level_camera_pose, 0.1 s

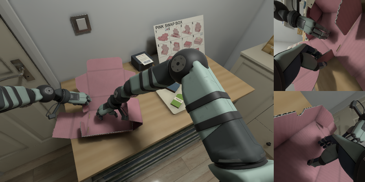R -144 610 354, 5 99 14, -99 7 -11, 64, tips 13 1 105, 18 77 106, 3 78 105, -11 77 102. L -270 569 407, -6 92 39, -99 0 -15, 12, tips 13 -24 104, 18 -47 106, 3 -50 105, -10 -48 103. Base. Head -14 49. Camera 636, 0 75 66, 100 0 0
R464652338505599514401507489064t500500500i500500500m500500500r500500500 L432642352494592539401500485012t500500500i500500500m500500500r500500500 B500500500 E500500

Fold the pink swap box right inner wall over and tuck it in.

R464656338505599514401507489064i500501500 L432642352494592539401500485003t500495500i500506500m500505500r500506500
